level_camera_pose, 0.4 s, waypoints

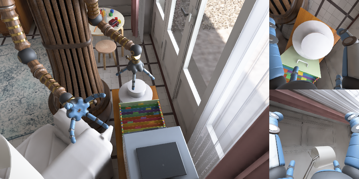R -202 857 540, 62 -37 -69, -59 -81 -9, 195, tips 0 -129 166, 129 0 166, 0 129 166, -129 0 166. L 27 1209 1150, 0 100 0, 13 0 99, 195, tips 0 110 179, 146 0 157, 0 -110 179, -146 0 157. Camera 1492, 1 76 65, 100 -2 0
R449714385562463431441419491195t500500500i500500500m500500500r500500500 L507802537500600500513500599195t500500500i500500500m500500500r500500500

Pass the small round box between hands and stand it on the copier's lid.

R449719385i501500500r499500500 L507807538500600500513500599195
